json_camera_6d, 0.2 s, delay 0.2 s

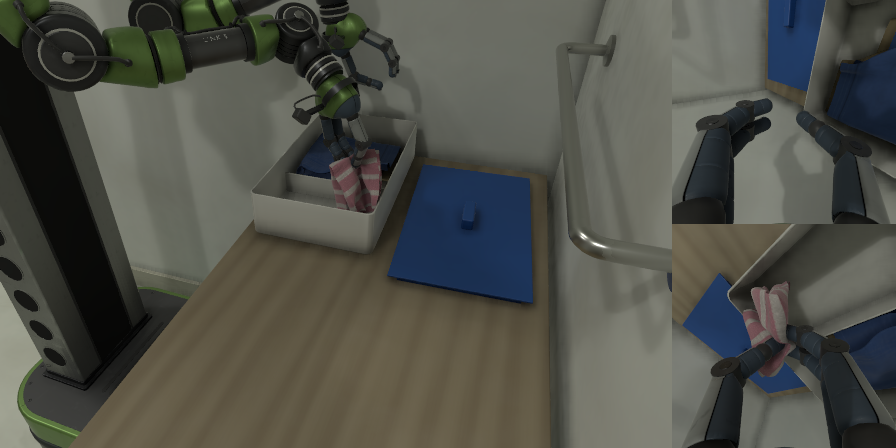R 30 -114 892, 25 83 50, -63 -25 73, 0, tips 0 -7 143, 12 4 146, -12 6 146. L 99 -305 1027, 71 68 20, -63 48 60, 27, tips 0 22 145, 12 -21 146, -12 -22 146. Base. Camera 574, -1 -81 -58
{"right": {"position": [0.030, -0.114, 0.892], "rotation": [-0.734, 0.496, -0.464, -0.632, -0.247, 0.734], "gripper": 0.000, "thumb": [0.000, -0.007, 0.143], "index": [0.012, 0.004, 0.146], "middle": [-0.012, 0.006, 0.146]}, "left": {"position": [0.099, -0.305, 1.027], "rotation": [-0.313, 0.554, -0.771, -0.632, 0.484, 0.605], "gripper": 0.027, "thumb": [0.000, 0.022, 0.145], "index": [0.012, -0.021, 0.146], "middle": [-0.012, -0.022, 0.146]}, "base": [0.000, 0.000, 0.000]}

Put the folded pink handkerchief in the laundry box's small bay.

{"right": {"position": [0.037, -0.109, 0.893], "rotation": [-0.551, 0.542, -0.634, -0.797, -0.118, 0.592], "gripper": 0.000, "thumb": [0.000, 0.023, 0.123], "index": [0.012, -0.022, 0.130], "middle": [-0.012, -0.020, 0.131]}, "left": {"position": [0.099, -0.305, 1.027], "rotation": [-0.313, 0.555, -0.771, -0.632, 0.484, 0.605], "gripper": 0.026, "thumb": [0.000, 0.022, 0.145], "index": [0.012, -0.021, 0.147], "middle": [-0.012, -0.021, 0.146]}, "base": [0.000, 0.000, 0.000]}
